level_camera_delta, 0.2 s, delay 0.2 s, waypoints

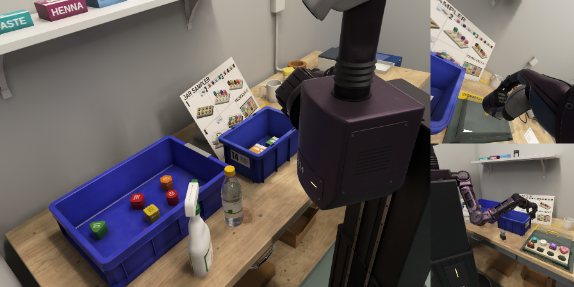R 311 610 1184, -13 93 34, -34 -36 87, 34, tips 13 14 105, 20 61 105, 5 61 105, -9 35 47, -18 35 43. Base. Camera 846, -5 57 82, 100 9 0

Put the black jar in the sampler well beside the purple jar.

R505533500501506501485t501518496i499490498m500491497r501499501l501499500 B500500500
